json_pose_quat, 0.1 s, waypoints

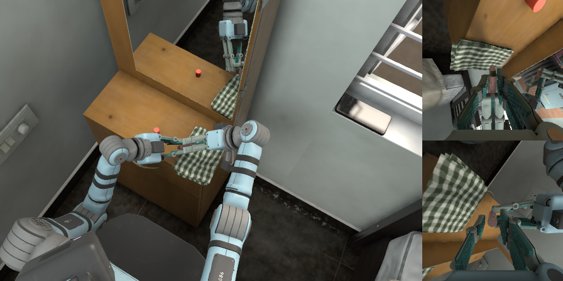R 499 80 116, -21 67 -71, -60 49 64, 30. L 481 115 97, 64 -46 -62, 74 58 34, 17. Camera 72 -158 1226, 38 16 -91, 50 -87 5
{"right": {"position": [0.499, 0.080, 0.116], "rotation": [0.027, -0.334, 0.863, 0.379], "gripper": 0.030}, "left": {"position": [0.481, 0.115, 0.097], "rotation": [0.436, 0.459, 0.773, -0.038], "gripper": 0.017}}

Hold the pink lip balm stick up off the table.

{"right": {"position": [0.499, 0.079, 0.116], "rotation": [0.034, -0.331, 0.863, 0.380]}, "left": {"rotation": [0.435, 0.453, 0.777, -0.039], "gripper": 0.000}}
